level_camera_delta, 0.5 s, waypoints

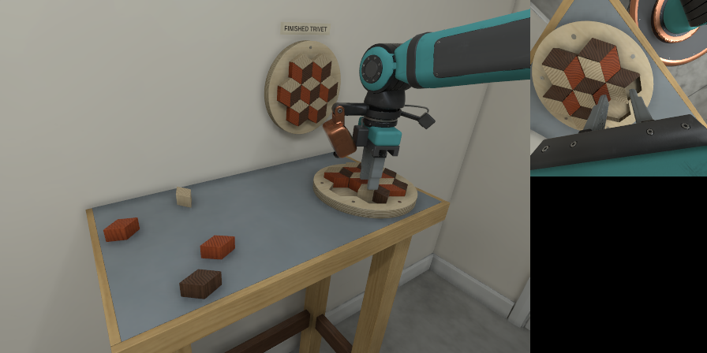R 228 286 590, 0 100 0, 4 0 -100, 38. Camera 342, 1 44 90, 100 -2 0

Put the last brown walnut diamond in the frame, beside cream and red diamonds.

R345487368500508501507
